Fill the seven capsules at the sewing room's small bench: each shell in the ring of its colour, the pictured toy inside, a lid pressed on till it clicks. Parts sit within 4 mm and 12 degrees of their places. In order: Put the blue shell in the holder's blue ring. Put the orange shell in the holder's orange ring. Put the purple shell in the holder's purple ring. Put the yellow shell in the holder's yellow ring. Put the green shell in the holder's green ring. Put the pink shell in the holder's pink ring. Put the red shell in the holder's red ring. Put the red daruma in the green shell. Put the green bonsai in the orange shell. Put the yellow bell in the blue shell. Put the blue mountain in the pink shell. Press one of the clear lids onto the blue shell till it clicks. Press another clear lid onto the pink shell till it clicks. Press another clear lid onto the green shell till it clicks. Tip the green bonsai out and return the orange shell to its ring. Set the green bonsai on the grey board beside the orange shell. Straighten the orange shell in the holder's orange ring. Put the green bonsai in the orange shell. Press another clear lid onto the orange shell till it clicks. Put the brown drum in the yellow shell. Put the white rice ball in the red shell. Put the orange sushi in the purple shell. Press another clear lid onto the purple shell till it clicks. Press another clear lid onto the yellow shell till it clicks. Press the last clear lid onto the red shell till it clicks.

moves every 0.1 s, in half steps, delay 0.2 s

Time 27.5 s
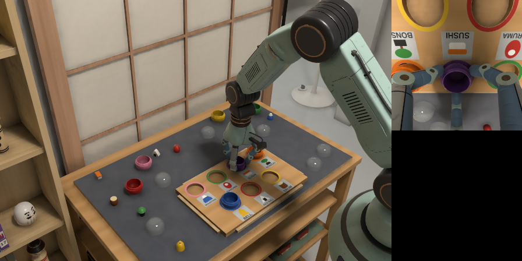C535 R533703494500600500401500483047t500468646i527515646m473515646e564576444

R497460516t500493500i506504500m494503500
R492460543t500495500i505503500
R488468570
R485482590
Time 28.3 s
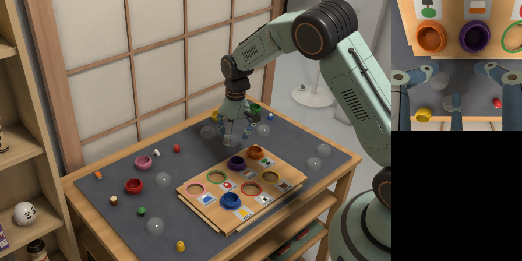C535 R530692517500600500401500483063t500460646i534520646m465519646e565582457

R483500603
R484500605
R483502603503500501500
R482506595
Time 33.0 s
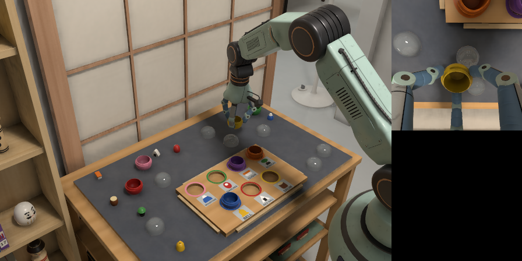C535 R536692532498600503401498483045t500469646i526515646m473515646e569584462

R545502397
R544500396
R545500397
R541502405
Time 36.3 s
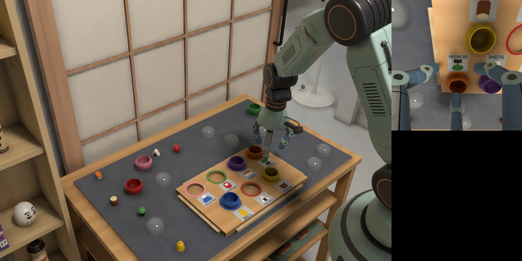C535 R557692501499600502401499483063t500460646i534519646m465520646e578567443

R500500608
R500502608
R498502609502500499500
R498500609
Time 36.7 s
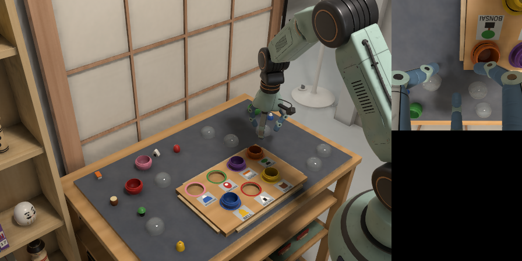C535 R557692528499600500401499483063t500460646i534519646m465520646e578579463

R498500609500500500500
R500500608
R498502604
R498504596502500499500
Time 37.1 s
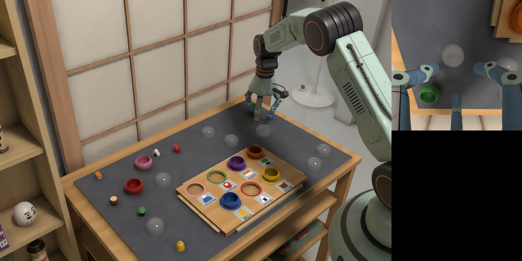C535 R557692551500600499401500483063t500460646i534519646m465520646e579593478

R497510584
R498516562
R499520540
R498512520
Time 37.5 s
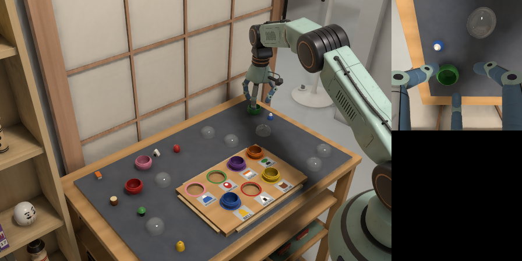C535 R557694569500600499401500483063t500460646i534519646m465520646e580608489

hold
hold
hold
R501512504500502500500
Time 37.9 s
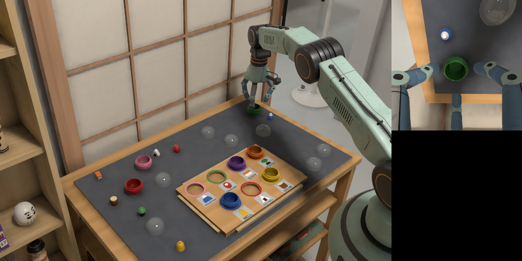C535 R556696574500600500401500483063t500460646i534519646m465520646e581616493

R502526506
R502534506
R501532502
R500526500
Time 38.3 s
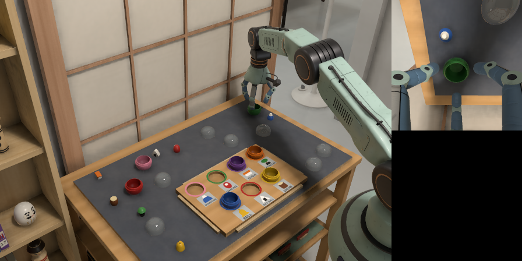C535 R557699575500600500401500484063t500460646i534519646m465520646e581618494

R500518500
R500510500
hold
hold
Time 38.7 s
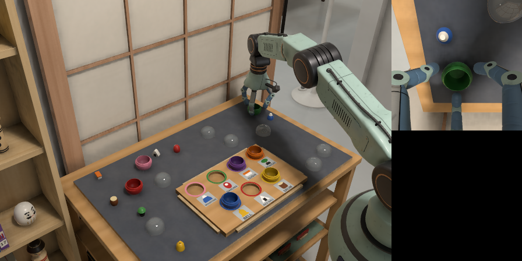C535 R557705575500600500401500484063t500460646i534519646m465520646e581621494

Rt500504500i496498500m504498500
hold
Rt500504500
Rt500504500i496498500m504498500
Rt500504500i496498500
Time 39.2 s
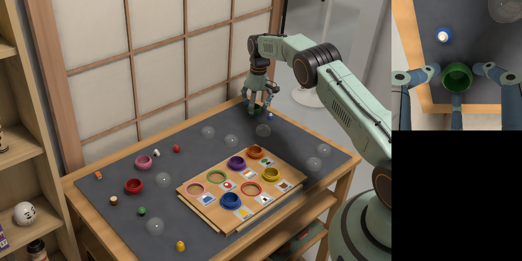C535 R557705575500600500401500484057t500463646i531518646m468518646e581621495

Rt500504500m503498500
Rt500504500i496498500m503498500
Rt500501500i498499500m501499500
Rt500504499i494496498m506497498
Rt500507498i490494497m510494497
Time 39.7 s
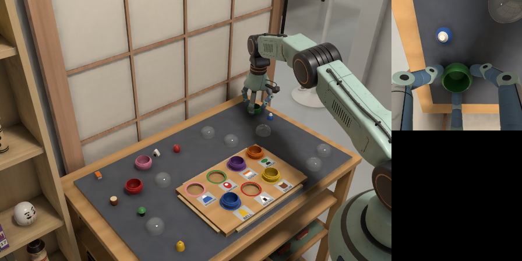C535 R557705575500600500401500484049t500468647i528516647m471517646e581621495

R500498500t500508497i489493496m511494496
R500486500i490494496
R499470498m509495497
R495454485
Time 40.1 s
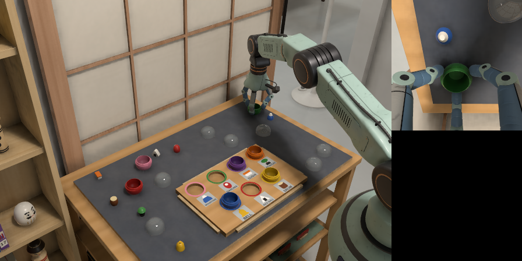C535 R557704575500600500401500484047t500468646i527515646m473516646e581620494

R486448467
R474456439
R464470415
R457484401
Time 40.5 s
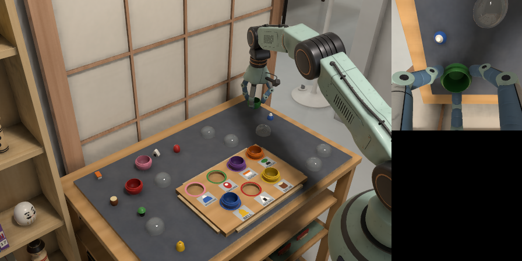C535 R555695570500600500401500484046t500468646i527515646m473516646e580612491

R456496399
R455500397
R455500397
R458500398
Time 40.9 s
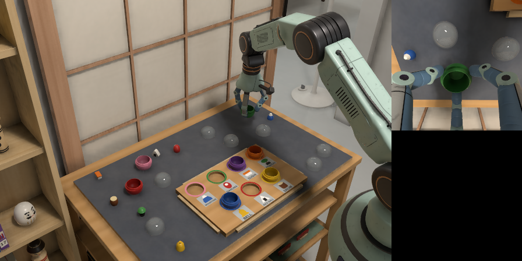C535 R544692546500600501401500484046t500468646i527515646m473516646e572591473

R458500398
R456500399
R456500399
R456498399
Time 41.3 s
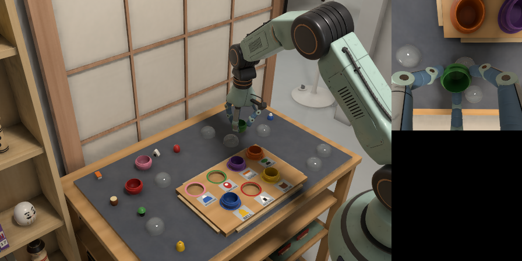C535 R536692526500600501401500484046t500468646i527515646m473516646e569584462

R456498399
R456500399
R457500401
R461502408498498501500
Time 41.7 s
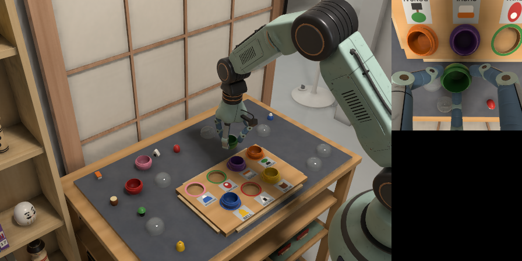C535 R525692501500600501401501484046t500468646i527515646m473516646e564576444

R468506420
R474510439498500501500
R481512458
R490510478
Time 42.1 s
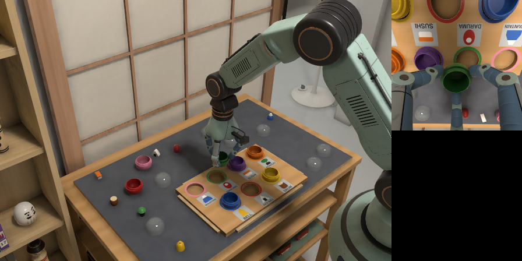C535 R519693485500600501401500483046t500468646i527515646m473516646e563574436

hold
hold
hold
Ri490495497m508494497
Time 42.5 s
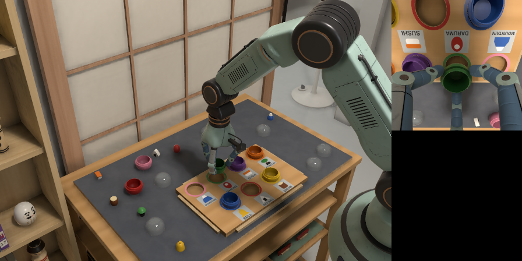C535 R517695481500600500401500483046t500468646i527515646m473516646e562574434

R500502500
R500512500
R500526500
R500534500
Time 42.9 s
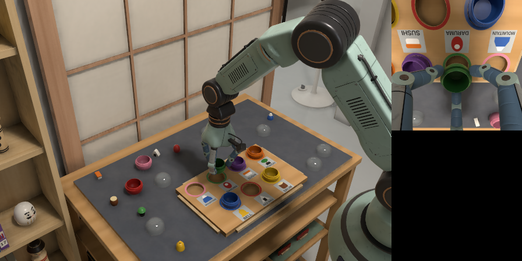C535 R517695481500600500401500483046t500468646i526515646m473515646e562574434

R500534500
R500526500
R502518499
hold
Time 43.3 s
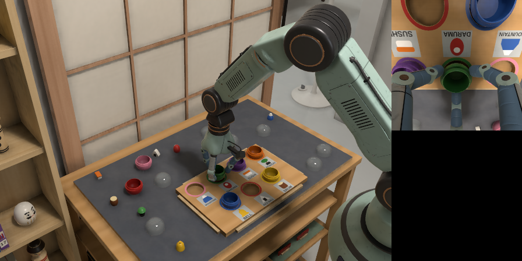C535 R517702481500600500401500483046t500468646i526515646m473515646e559577436

R500502500
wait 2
R500498500t500504499i495497499m505497499
R500494500t500501500i499500500m501500500
R500488500t500498500i502501500m498501500
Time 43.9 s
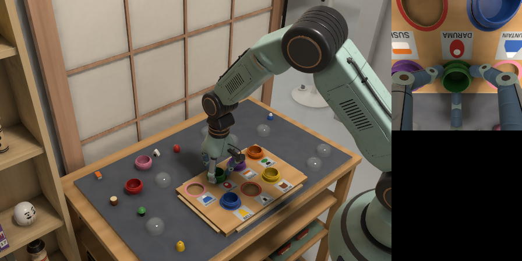C535 R517703481500600500401500483047t500468646i527516646m472515646e558578437

R498482501t500496500i503502500m496502500
R494470502t500493500i506504500m495503500
R485460505i506503500m495503500
R458460513
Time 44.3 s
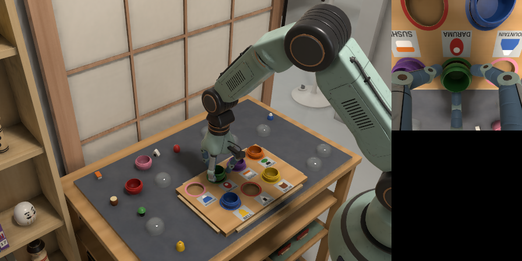C535 R517700481500600500401500483053t500465646i529517646m470517646e559577436

R431468520
R412482527
R402494528
R396500530
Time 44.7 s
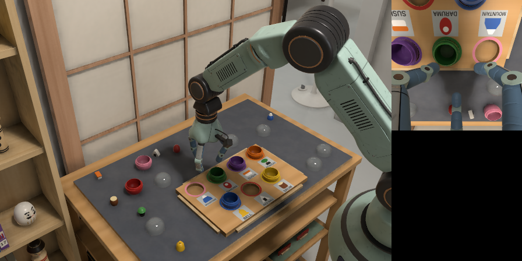C535 R503692485500600500401500483063t500460646i534520646m465520646e556580437

R396500530
R396500530
R398502529
R408506528
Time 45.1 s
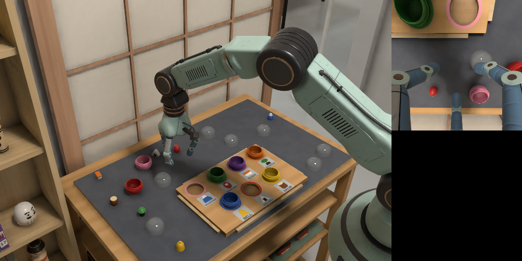C535 R483692491501600500401501483063t500460646i534520646m465520646e547591442

R419510524
R441516519
R458520513
R479514505
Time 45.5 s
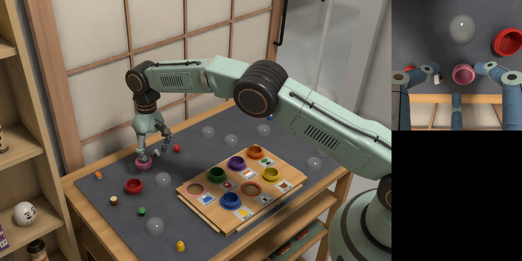C535 R463694497501600500401501483063t500460646i534520646m465520646e536618451

hold
hold
hold
R497512503
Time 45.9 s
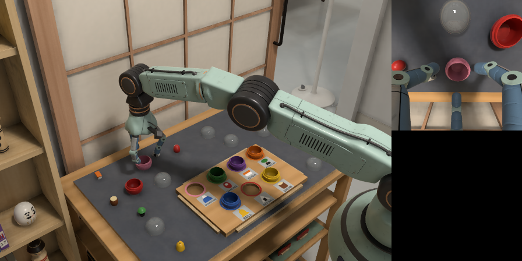C535 R461696497500600500401500483063t500460646i534520646m465520646e535624453

R495526504501500502500
R496534501
R497532499
R498526501
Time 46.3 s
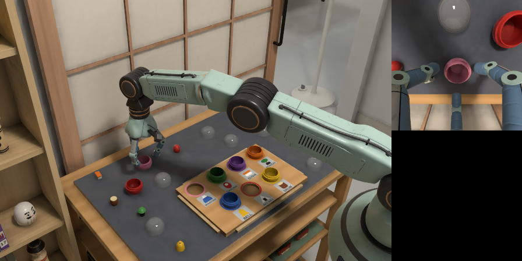C535 R460700498500600500401500483063t500460646i534520646m465520646e534626453

R500518500
R500510500
hold
hold
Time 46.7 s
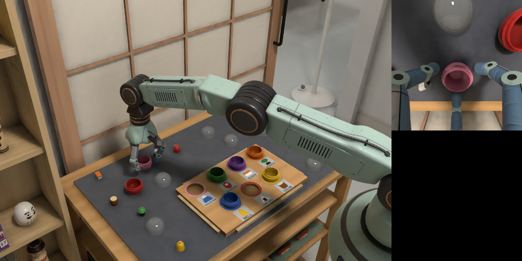C535 R460705498499600500401500483063t500460646i534520646m465520646e534628453

hold
Rt500504500i496498500m504498500
hold
Rt500504500i496498500
Rt500504500i496498500m504498500
Rt500504500i496498500
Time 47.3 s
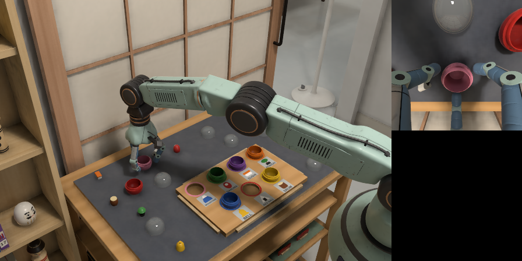C535 R460705498499600500401499483057t500464646i531518646m468518646e534628453

Rt500504500i496498500m504498500
Rt500504500i496497500
Rt500501500i498498499m502499500
Rt500504499i494496498m506497498
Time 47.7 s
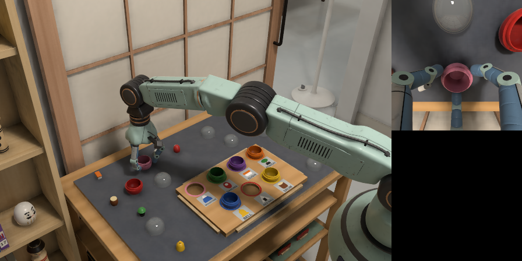C535 R460705498499600500401499483050t500467646i528517647m471517646e534628453

Rt500507497i490494496m511494496
R500494500t500508497i489494496
R500480500
R507462495t500507498
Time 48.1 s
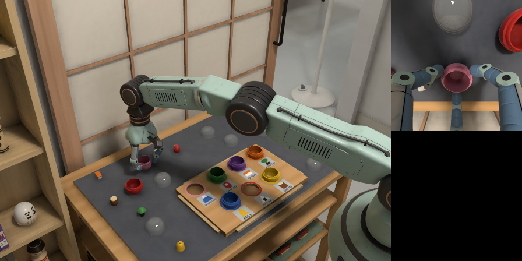C535 R460705498499600500401499483047t500469646i527516646m473516646e534628453

R519450487
R537450472
R559462456
R578476443
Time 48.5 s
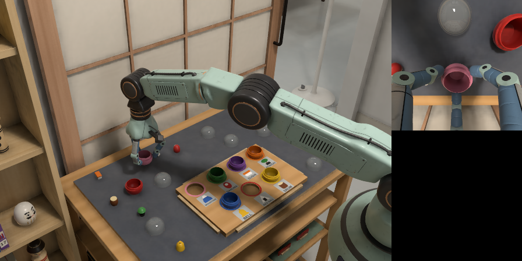C535 R461698497499600500401499483046t500469646i526516646m473516646e535620451

R586490436
R588500435
R586502436i491493497
R583502439
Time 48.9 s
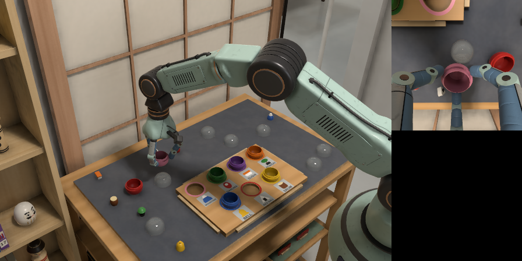C535 R479692483498600501401499483046t500469646i526516646m473516646e546590438

R574504446
R559508458
R543514470
R527514480
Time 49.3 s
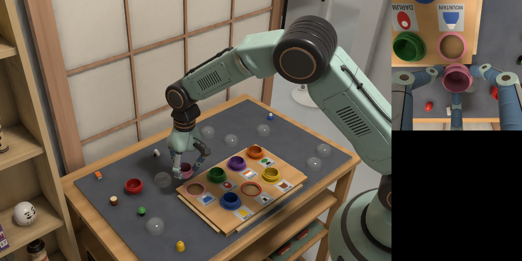C535 R496693471499600501401499483046t500469646i527515646m473516646e555578429

hold
hold
R500500500
hold
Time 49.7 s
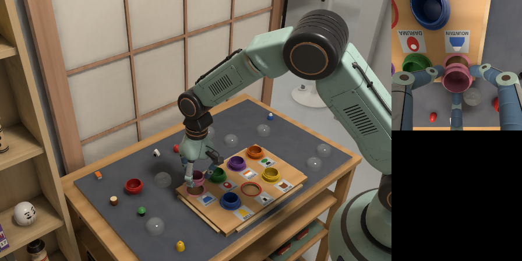C535 R501695468499600500401499483046t500469646i527515646m473516646e556577428

R500508500
R498520501
R498530501
R500534500
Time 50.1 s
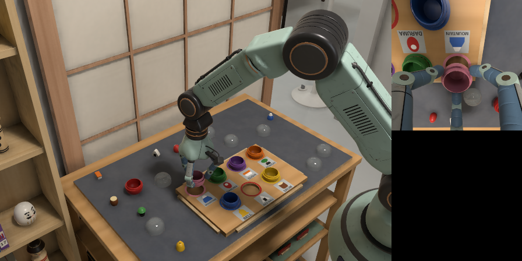C535 R501695467499600500401499483046t500469646i527515646m473516646e556577428

R500530500
R501522502
R501512502501498502500
R500506500
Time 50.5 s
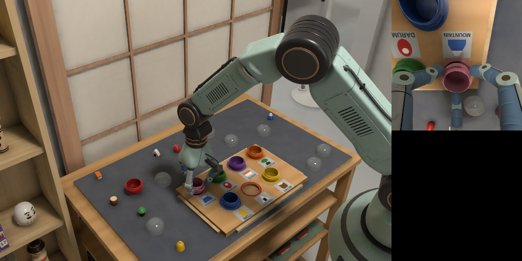C535 R501703468500600500401500483046t500469646i527515646m473516646e552581430

hold
hold
R500498500t500505499i493496498m507496498
R500494500t500502499i498499499m502498499
